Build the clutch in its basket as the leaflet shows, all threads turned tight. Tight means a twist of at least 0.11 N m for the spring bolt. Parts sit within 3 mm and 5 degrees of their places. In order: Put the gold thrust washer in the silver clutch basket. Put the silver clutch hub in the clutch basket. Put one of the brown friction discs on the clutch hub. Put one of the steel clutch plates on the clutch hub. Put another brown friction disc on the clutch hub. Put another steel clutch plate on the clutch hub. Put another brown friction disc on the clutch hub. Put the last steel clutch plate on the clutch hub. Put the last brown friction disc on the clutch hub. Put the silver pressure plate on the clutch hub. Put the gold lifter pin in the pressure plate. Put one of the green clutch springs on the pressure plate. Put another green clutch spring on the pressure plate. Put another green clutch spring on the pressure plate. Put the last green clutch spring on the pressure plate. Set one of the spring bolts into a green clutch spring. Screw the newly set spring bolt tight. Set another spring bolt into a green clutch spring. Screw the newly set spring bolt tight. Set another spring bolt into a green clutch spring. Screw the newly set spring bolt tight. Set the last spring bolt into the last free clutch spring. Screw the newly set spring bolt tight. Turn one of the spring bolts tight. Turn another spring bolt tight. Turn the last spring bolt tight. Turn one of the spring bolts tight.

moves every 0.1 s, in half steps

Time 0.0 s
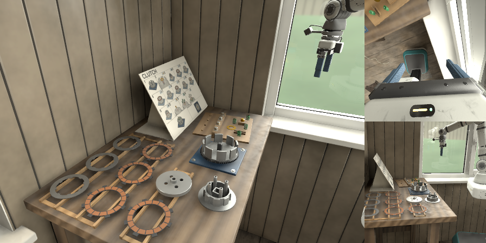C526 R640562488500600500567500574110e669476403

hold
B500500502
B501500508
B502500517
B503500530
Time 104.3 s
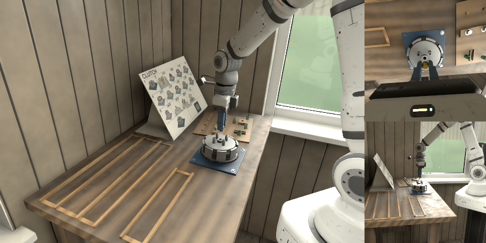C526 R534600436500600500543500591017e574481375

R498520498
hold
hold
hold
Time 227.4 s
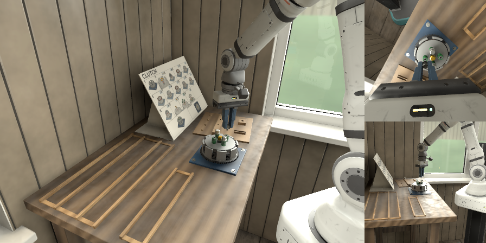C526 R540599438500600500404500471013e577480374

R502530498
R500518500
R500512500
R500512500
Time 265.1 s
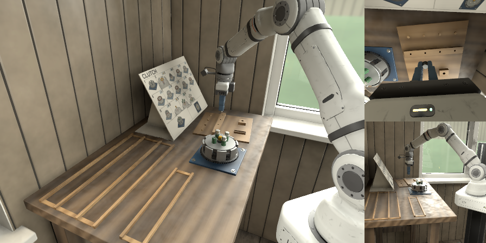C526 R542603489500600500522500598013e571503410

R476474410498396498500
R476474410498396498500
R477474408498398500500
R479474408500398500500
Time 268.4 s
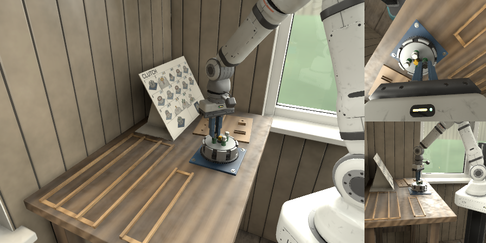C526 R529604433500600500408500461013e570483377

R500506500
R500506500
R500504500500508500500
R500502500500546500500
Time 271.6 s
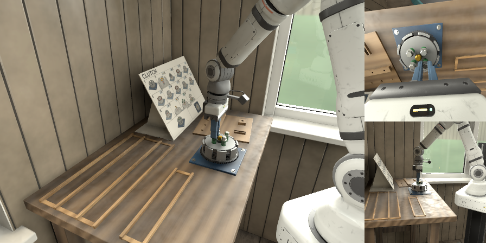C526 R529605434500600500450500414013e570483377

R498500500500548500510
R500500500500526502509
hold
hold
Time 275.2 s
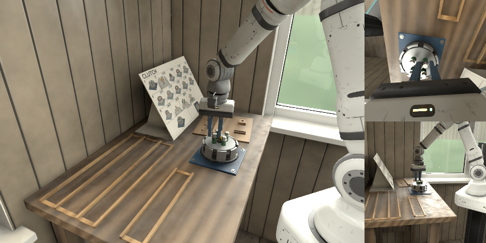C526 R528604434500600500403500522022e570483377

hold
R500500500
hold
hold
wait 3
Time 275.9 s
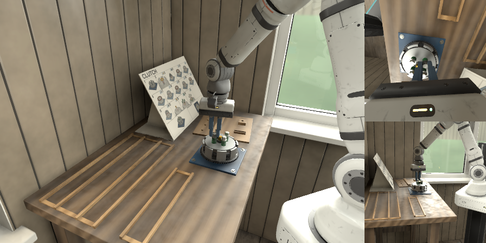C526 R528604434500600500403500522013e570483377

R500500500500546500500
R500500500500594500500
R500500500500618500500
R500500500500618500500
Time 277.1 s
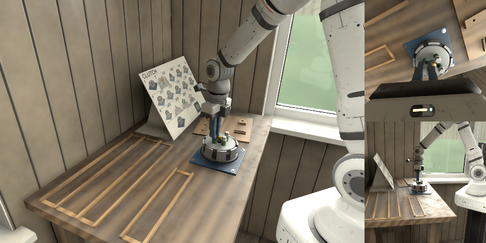C526 R528604434500600500567500574013e570483377

R500500498500618502500
R500500498500620502500
R500500498500620502500
R500500498500620500500
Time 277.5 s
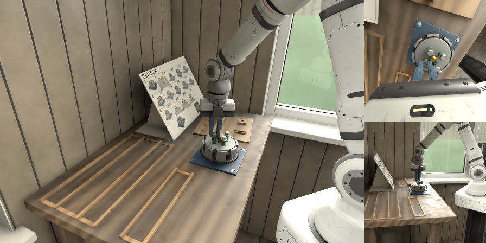C526 R529604434500600500599500489013e570483377

R500500498500618500500
R500500498500618502500
R500500498500618502500
R498500500500620502500
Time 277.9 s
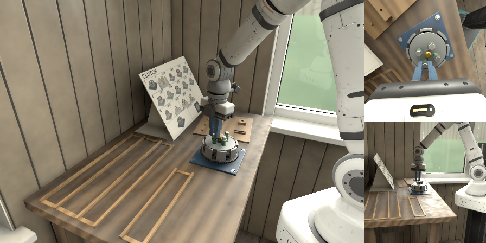C526 R529604434500600500559500419013e570483377

R498500500500620500500
R500500498500620500500
R500500498500618502500
R500500500500614502500
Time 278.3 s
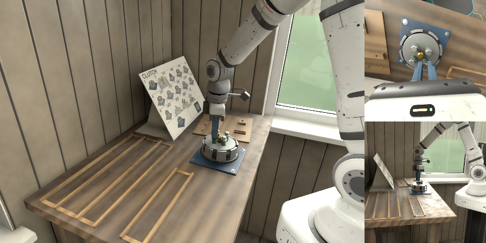C526 R529604434500600500479500402013e570483377

R500500500500596500500
R500500500500574500510
R500500500500542500509
hold
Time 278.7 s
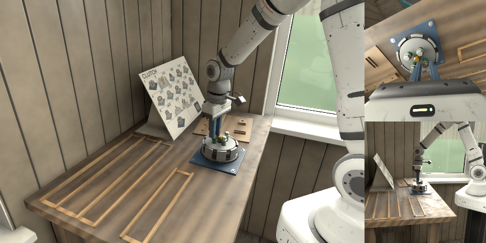C526 R529604434500600500434500425020e570483377

hold
hold
hold
R500500500500454500500
R500500500500408500500
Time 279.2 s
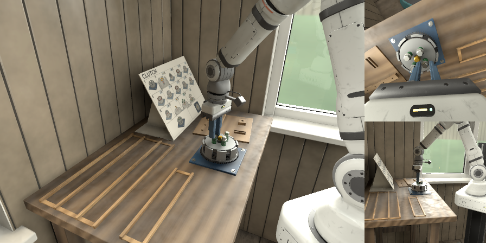C526 R529604434500600500440500420022e570483377

R500500500500382500500
R500500500500382500500
R500500500500382500500
R500500500500380498500
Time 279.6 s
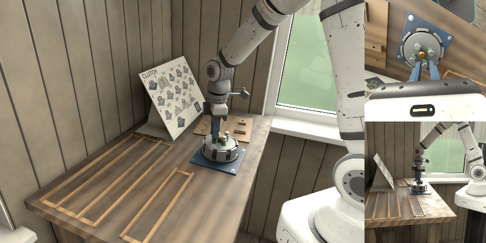C526 R529605434500600500507500400022e570483378

R500500500500380498500
R498500500500382500500
R500500500500382500500
R500498500500380500500
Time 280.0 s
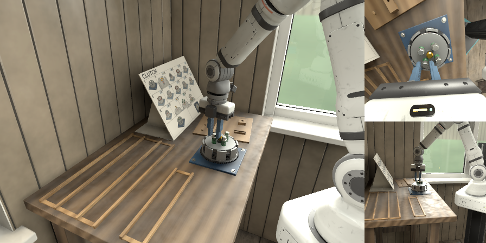C526 R528605434500600500585500447022e570483377

R500498500500380500500
R500500500500382500500
R500500500500382498500
R500500500500382498500
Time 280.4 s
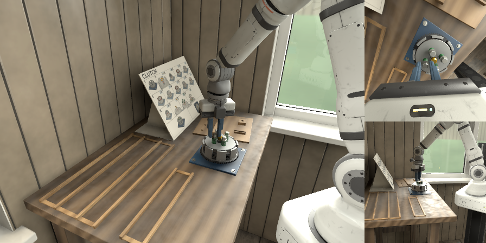C526 R528605434500600500596500528022e570483377

R500500500500380498500
R500500500500380500500
R500500500500382500500
R500500500500382500500
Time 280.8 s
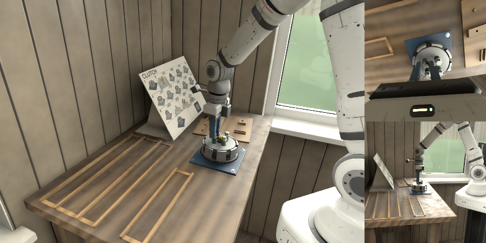C526 R528605434500600500544500590022e570483377

R500500500500382498500
R500500500500380498500
R500498500500380500500
R500498500500382500500
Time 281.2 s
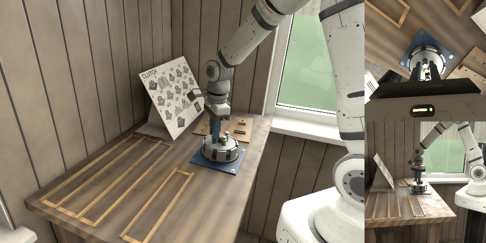C526 R528605434500600500462500593022e570483377

R500500500500382500500
R500500498500384498500
R500500500500402500500
R500500500500428500500
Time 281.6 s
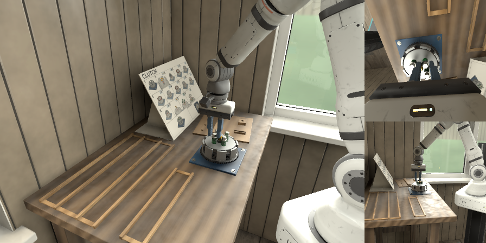C526 R528604434500600500408500539022e570483377

R500500500500460500500
hold
hold
R500500500500500500479
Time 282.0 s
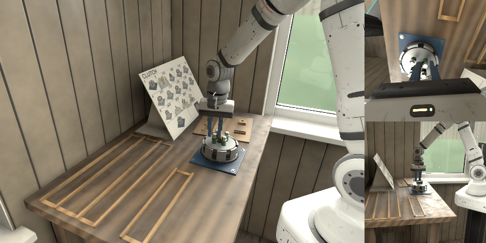C526 R528605433500600500403500522022e570483377

hold
hold
hold
hold
hold
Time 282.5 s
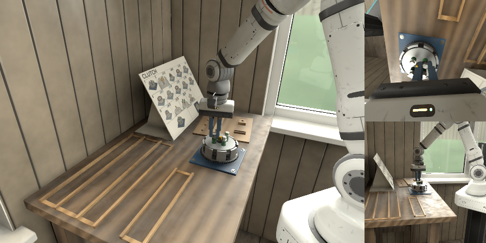C526 R528605434500600500403500522013e570483378

R500500500500546500500
R500500500500594500500
R500500500500618500500
R500500500500618500500
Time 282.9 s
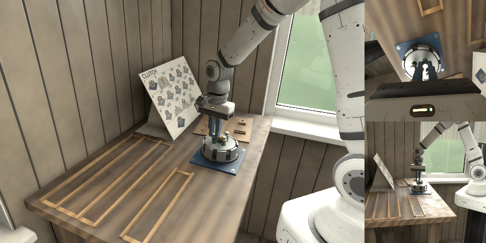C526 R528605434500600500426500568013e570483378

R502500500500618500500
R502500500502620500500
R502500500502620500500
R502500498500618500500
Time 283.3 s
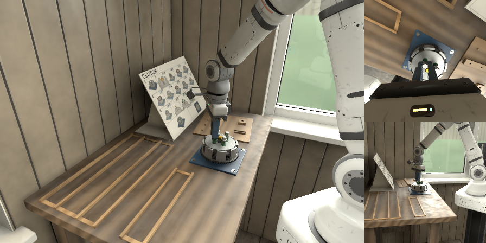C526 R528605434500600500490500600013e570483377

R500500498500618502500
R500500498500618502500
R500500498500620500500
R500500498498620500500
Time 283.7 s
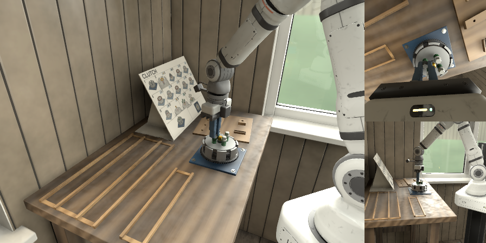C526 R528605434500600501574500567013e570483377

R500500498500620502500
R500500498500618502500
R500500498500618500500
R500500498498618500500
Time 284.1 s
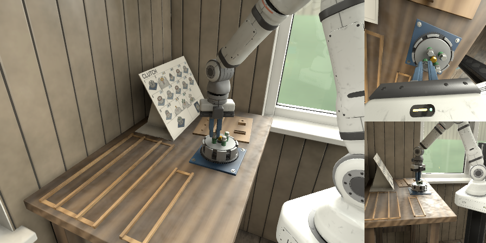C526 R529605434500600500600500500012e570483378

R498500498500620502500
R498500498500620502500
R498500498500618502500
R498500498500618502500
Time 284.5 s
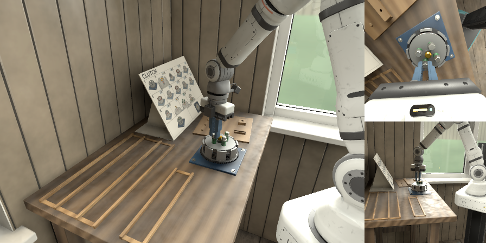C526 R529605434500600500567500426012e570483378

R498500498500620502500
R498500498500620502500
R498500498500618502500
R498500500500614500500
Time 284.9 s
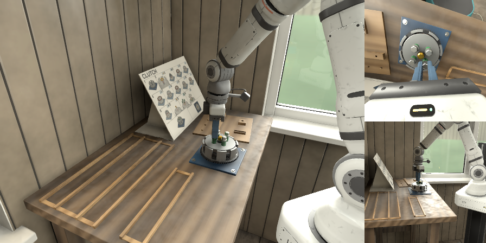C526 R529605434500600500480500402013e570483378

R498500500500598500500
R498498500500574500510
R498498500500540500509
R498498500500514500500
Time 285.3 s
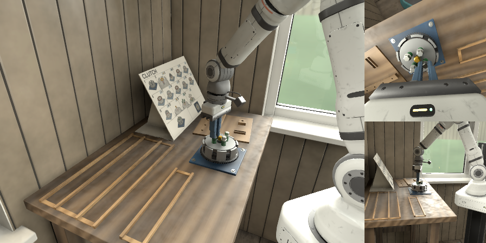C526 R529605434501600500432500426015e570483378

hold
R500500500
hold
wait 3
R500500500500454500500
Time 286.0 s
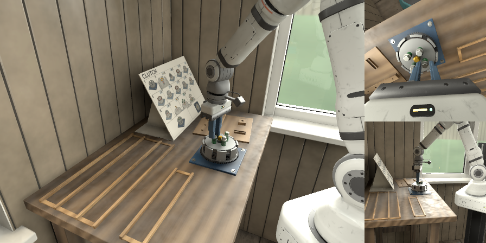C526 R528605434500600500432500427021e570483378

R500500500500408500500
R500500500500384500500
R500500500500382500500
R500500500500380500500
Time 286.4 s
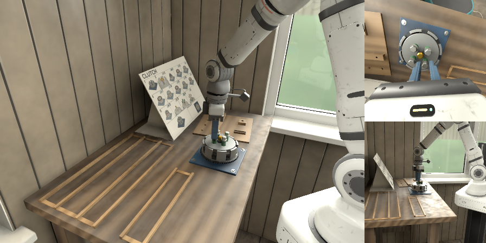C526 R528605434500600500497500400021e570483378

R500500500500380500500
R500500500500382500500
R500500500500382500500
R500498500500382500500
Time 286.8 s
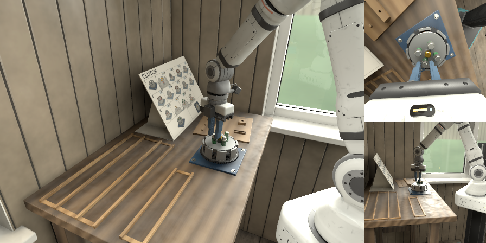C526 R528605434500600500572500431021e570483378

R500498500500382498500
R500500500500380498500
R500500500500380500500
R500500500500382500500
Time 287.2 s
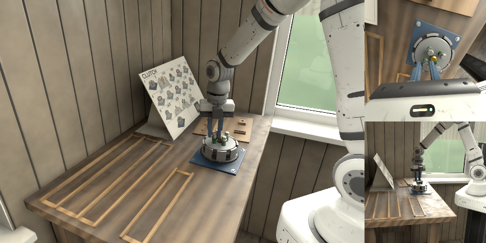C526 R528605434500600500600500507021e570483377

R502500500500382500500
R500500500500380498500
R500500500500380498500
R500500500500382498500
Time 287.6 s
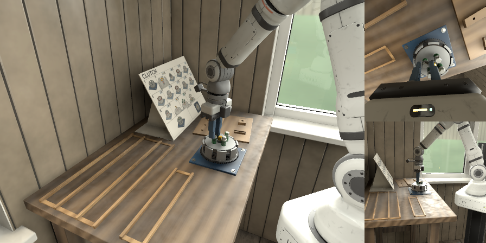C526 R528605434500600500561500579021e570483377

R500500500500382500500
R500500500500382500500
R500500500500380500500
R500500500500380498500
